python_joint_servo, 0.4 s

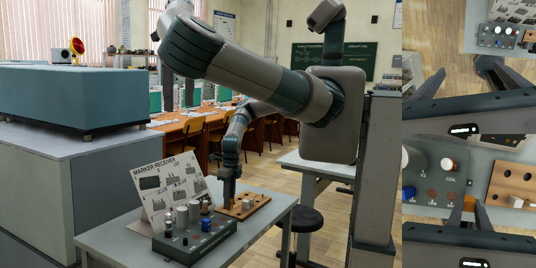R joints 71 32 -109 123 -120 76 -69, 417 -117 108, 0 -1 -100, -24 -97 1, 27. L joints 120 57 -88 119 119 -106 66, 455 300 579, 0 0 -100, 0 -100 0, 128. Torso joints 865. Base. Camera 28 1200 709, 36 -91 -21, -93 -37 2
right.servo_j([1.247, 0.555, -1.909, 2.139, -2.092, 1.319, -1.200])
right.gripper.move(0.027)
left.servo_j([2.100, 0.993, -1.528, 2.074, 2.071, -1.845, 1.157])
left.gripper.move(0.128)
torso.move(0.865)
base.move(0.000, 0.000, 0.000)

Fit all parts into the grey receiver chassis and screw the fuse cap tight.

right.servo_j([1.248, 0.320, -1.840, 1.980, -2.010, 1.371, -1.153])
right.gripper.move(0.015)
left.servo_j([2.101, 0.993, -1.527, 2.075, 2.072, -1.844, 1.158])
